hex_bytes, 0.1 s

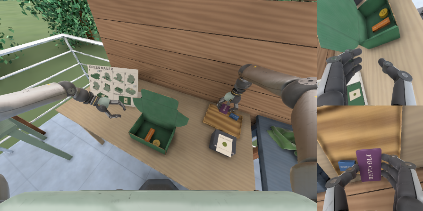R 492 604 500, 1 100 0, -77 1 63, 50, tips 0 -34 144, 23 33 146, 0 33 146, -23 33 146. L -245 546 422, 77 64 0, -49 59 -64, 39, tips 0 29 145, 23 -28 146, 0 -28 146, -23 -28 147. Base. Head 0 49. Camera 1463, 0 75 66, 100 0 0

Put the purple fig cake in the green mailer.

800800800800800800B8A800800800800800800800800800800800800800800800800800800AE8800800800800800800800800800800800800800800800800800
